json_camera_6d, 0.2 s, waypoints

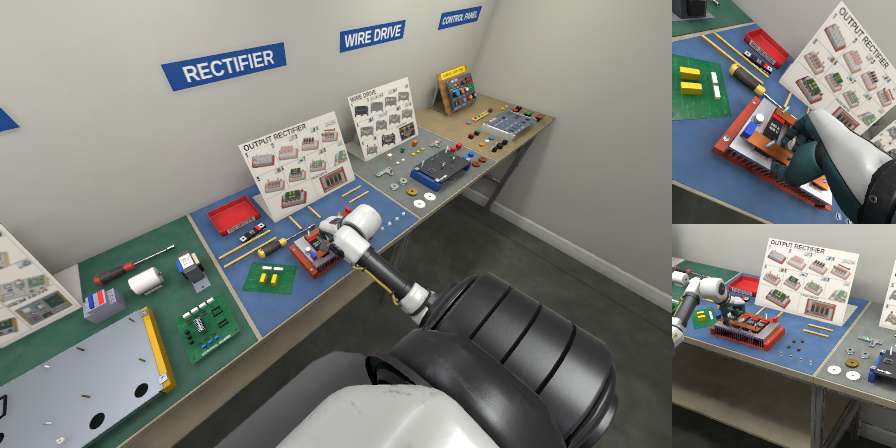R -19 68 772, -2 64 77, -64 -60 48, 19, tips 15 24 124, 15 71 126, 6 43 74, -10 40 66, -21 39 59. Base. Head -39 48. Camera 698, 0 -67 -75
{"arm": {"position": [-0.019, 0.068, 0.772], "rotation": [-0.767, 0.482, -0.424, -0.641, -0.597, 0.482], "gripper": 0.019, "thumb": [0.015, 0.024, 0.124], "index": [0.015, 0.071, 0.126], "middle": [0.006, 0.043, 0.074], "ring": [-0.010, 0.040, 0.066], "little": [-0.021, 0.039, 0.059]}, "base": [0.000, 0.000, 0.000], "head": [-0.685, 0.838]}

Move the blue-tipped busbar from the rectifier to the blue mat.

{"arm": {"position": [-0.020, 0.071, 0.773], "rotation": [-0.767, 0.481, -0.424, -0.641, -0.594, 0.486], "gripper": 0.019, "thumb": [0.015, 0.024, 0.124], "index": [0.015, 0.071, 0.125], "middle": [0.007, 0.043, 0.074], "ring": [-0.010, 0.040, 0.065], "little": [-0.021, 0.039, 0.059]}, "base": [0.000, 0.000, 0.000], "head": [-0.685, 0.838]}
